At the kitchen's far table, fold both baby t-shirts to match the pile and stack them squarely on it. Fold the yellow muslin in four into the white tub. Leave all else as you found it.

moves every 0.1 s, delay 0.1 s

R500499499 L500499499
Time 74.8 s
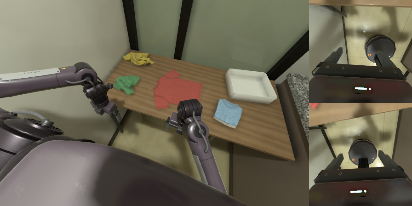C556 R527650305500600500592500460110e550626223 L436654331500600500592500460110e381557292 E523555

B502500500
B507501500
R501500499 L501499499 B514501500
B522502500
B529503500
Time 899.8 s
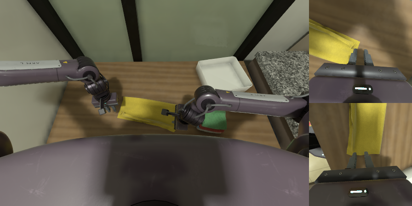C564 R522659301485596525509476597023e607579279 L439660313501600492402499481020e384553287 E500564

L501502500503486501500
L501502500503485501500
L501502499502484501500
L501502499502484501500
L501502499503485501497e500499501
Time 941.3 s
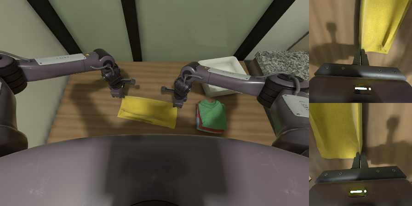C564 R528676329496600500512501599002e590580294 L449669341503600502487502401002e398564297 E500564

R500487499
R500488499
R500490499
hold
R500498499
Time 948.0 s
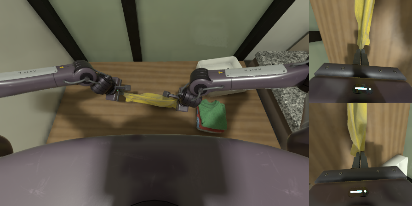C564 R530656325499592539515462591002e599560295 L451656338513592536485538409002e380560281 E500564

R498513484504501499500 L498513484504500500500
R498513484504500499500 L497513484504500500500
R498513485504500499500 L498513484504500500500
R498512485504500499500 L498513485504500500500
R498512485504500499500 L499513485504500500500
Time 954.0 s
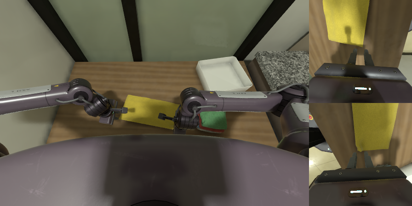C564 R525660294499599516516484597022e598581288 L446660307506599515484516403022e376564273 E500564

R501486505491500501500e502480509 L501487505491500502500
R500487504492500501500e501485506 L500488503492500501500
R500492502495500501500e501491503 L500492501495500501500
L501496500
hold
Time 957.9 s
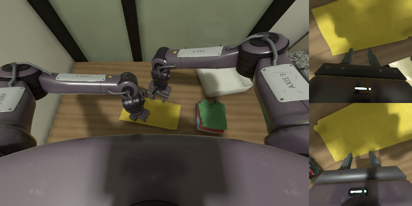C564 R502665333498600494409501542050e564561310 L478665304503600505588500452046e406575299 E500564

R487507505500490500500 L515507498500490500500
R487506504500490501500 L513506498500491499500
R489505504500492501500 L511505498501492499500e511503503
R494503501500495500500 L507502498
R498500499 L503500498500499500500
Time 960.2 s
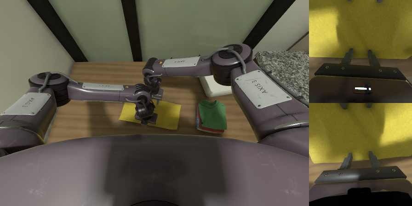C564 R494679335499600495403500522050e550569309 L487681304501600505596501473046e417584299 E500564

hold
L500501500
hold
L500501499
L501501499
L501502499
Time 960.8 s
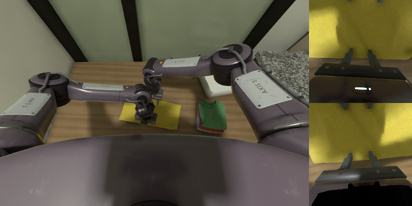C564 R494679335499600495403500522050e551569309 L487682304501600505596501473046e417585299 E500564

hold
L500502499
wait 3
L500501499500500500493
hold
hold
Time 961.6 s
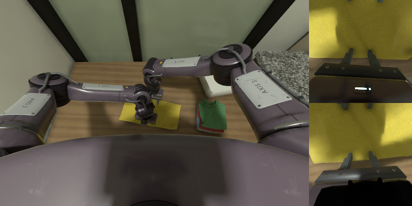C564 R494679335499600495403500522050e550569309 L487682304501600505596500473045e417585299 E500564

hold
hold
hold
L500501499500500500494
hold
L500502499
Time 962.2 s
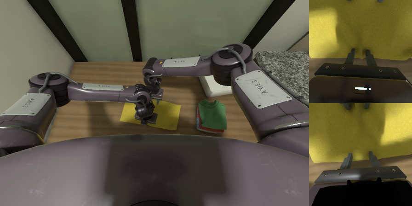C564 R494679335499600495403500522050e550569309 L487682304501600505596500473033e417585299 E500564

hold
L500501499500499500493
hold
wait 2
L500501499501500500494
hold
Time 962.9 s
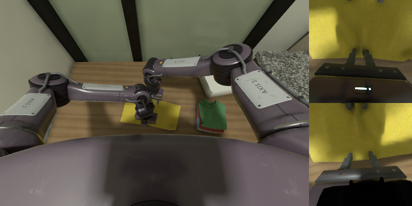C564 R494679335499600495403500522050e551569309 L487682304501600505597500474026e417585299 E500564

hold
L500502499
L500502499500500500494
hold
hold
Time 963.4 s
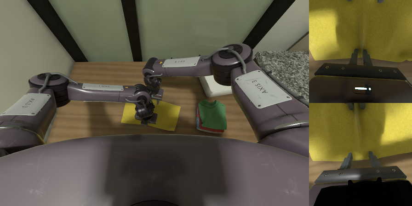C564 R494679335499600495403500522050e551569309 L487682304502600505596500474015e417585299 E500564

hold
L500501499500500501493
hold
L500502499500500500495
hold
hold
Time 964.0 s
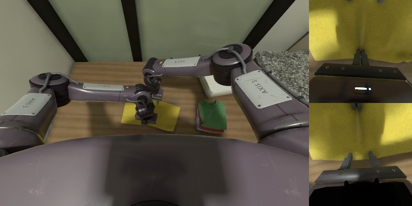C564 R494679335499600495403500522050e550569309 L487682304501600505596500474002e417585299 E500564

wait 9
L500496499
L499493499
L500491500
L500489500
L501489500
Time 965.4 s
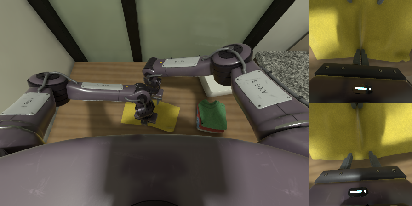C564 R494678335499600495403500522050e551569309 L487679304501600505596500474002e416584299 E500564

L500491500
L500494500
hold
hold
hold
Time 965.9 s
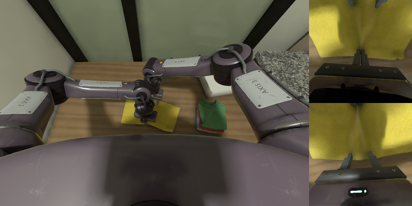C564 R494678335499600495403500522050e551569309 L487676305501600505596500474002e416583299 E500564

R500503498
R499507497
hold
R500501498
hold
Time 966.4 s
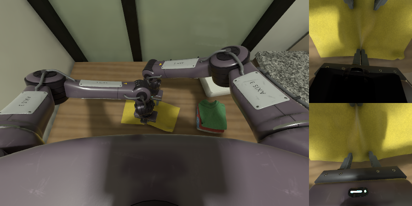C564 R494681334499600495403500522050e550570309 L487676305501600505596500474002e416583299 E500564

hold
R501500499
R501502499
R501503499
R500503499
R500503499
R500503498
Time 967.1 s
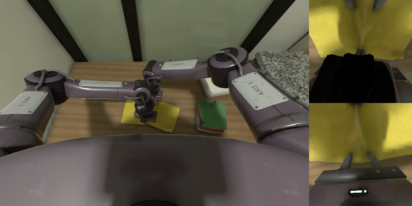C564 R494682334499600495403500522050e549571308 L487676305501600505596500474002e416583300 E500564

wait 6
R501503499500500500492
hold
hold
R501502498
R501502498
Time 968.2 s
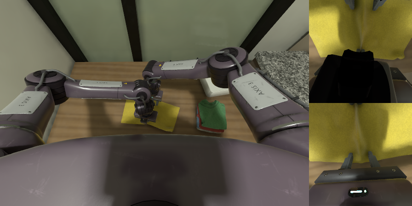C564 R494682335499600496403500522043e549571309 L487676305501600505596500474002e416583300 E500564

hold
R501503498499500501494
hold
R501503498500500500500
hold
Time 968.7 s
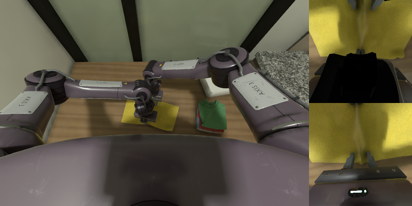C564 R494682335498600495403499522037e549571309 L487676305501600505596500474002e416583300 E500564

R500502498500500500492
hold
R501503499
hold
R501503498500500500493
hold
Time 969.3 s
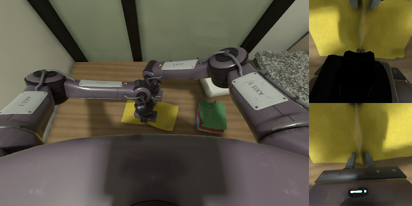C564 R494682335499600495403500522024e549571309 L487676305501600505596500474002e416583300 E500564

hold
hold
R501502498499500500492
hold
R500503499
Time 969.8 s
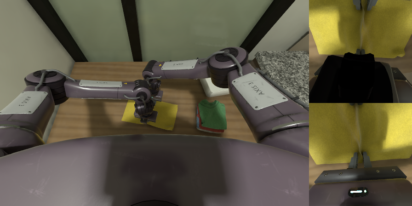C564 R494682334499600495403500522016e549571309 L487676305501600505596500474002e416583300 E500564

hold
R501503498500500500493
hold
hold
hold
R501502498500500500494
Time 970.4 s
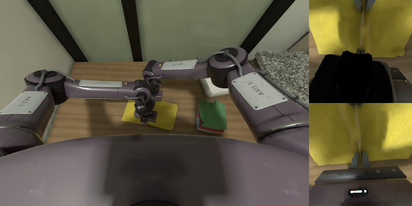C564 R494682335499600495403500522011e549571309 L487676305501600505596500474002e416583300 E500564

R501502498500500500494
R501503499
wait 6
R501502499
hold
hold
R501503498
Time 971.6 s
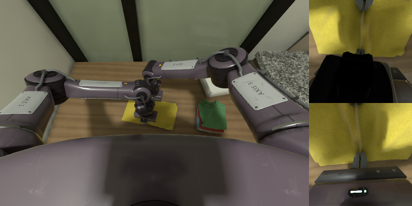C564 R494682334499600495403500522003e549571309 L487676305501600505596500474002e416583300 E500564

hold
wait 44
R501497499 L501495499500498500500
R501491499 L502490498500497500500
R501486499 L501487498
R501483499 L500487498500500500500
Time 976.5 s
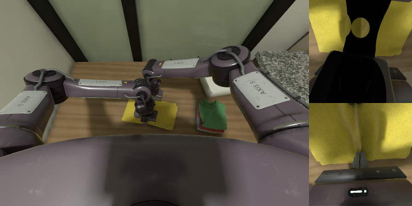C564 R494679334499600495403500522003e551569309 L487672304501600505597500476002e416582300 E500564

R501482499499501501500 L501485499500501499500
R500482499 L501483500500502500500e500485507
R502482499500502500500 L500482501501503500500e502477511
R502481500500502500500 L500482501e501476510
R502481500499502500500 L499481500500502500500e501475509
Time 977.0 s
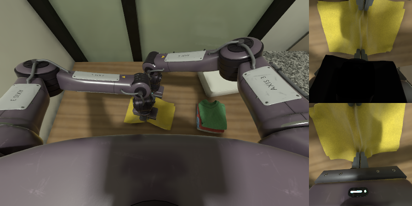C564 R494670334498600495403499525003e554565310 L487664305502600506596500473002e415575303 E500564

R502480500499503500500 L499480500500503500500e502475508
R503479499499503500500 L500479501501504501500e503475508
R504478500499502500500 L500479502501504501500e504473507
R504477501500503501500 L499477502501505501500e503473505
R504477500500505501500 L499476502501505501500e500474504
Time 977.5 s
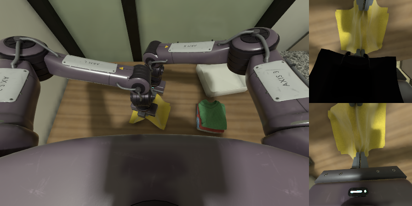C564 R496657335497600493405499530003e559558311 L486652306502600508594501466002e417559307 E500564

R504476500499506502500 L499476503502505501500e501474503
R504475501499506502500 L499476503502506501500e502473502
R505474502500506502500e510483500 L499477503502506502500e502476501
R506475500500505502500e510479500 L499479503502506502500e503476500
R506477500499506502500e510484498 L500481503502506501500e503475499
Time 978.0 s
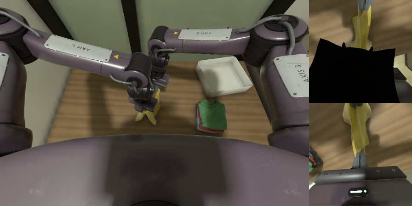C564 R498644336492599493409496540003e566549310 L485639308500599511590505456002e418544308 E500564

R506479500499506502500 L500483504502507501500e502480498
R506481500500507502500 L500485505502508502500e501487499
R506483500501508503500 L500486505502508502500e503483498
R507485500501509503500 L500487505502508502500e504479497
R508486499501509503500 L500488505503509502500e503483497
